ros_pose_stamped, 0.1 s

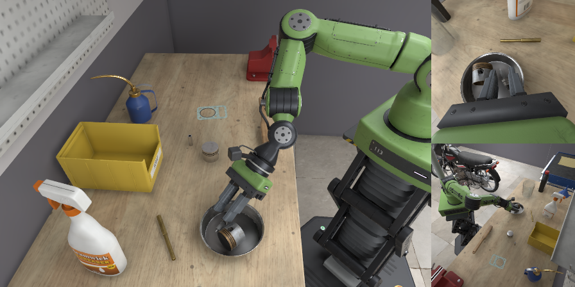R 522 -157 61, 76 -2 -64, -3 -100 -1, 26. Camera 791 198 687, -43 -60 -68, -79 62 -5
pose: {position: {x: 0.5225, y: -0.1574, z: 0.0612}, orientation: {x: 0.907, y: -0.013, z: 0.422, w: 0.003}}
gripper: {position: 0.0257}

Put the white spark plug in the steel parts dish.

pose: {position: {x: 0.5115, y: -0.1570, z: 0.1024}, orientation: {x: 0.907, y: -0.007, z: 0.421, w: 0.005}}
gripper: {position: 0.0417}
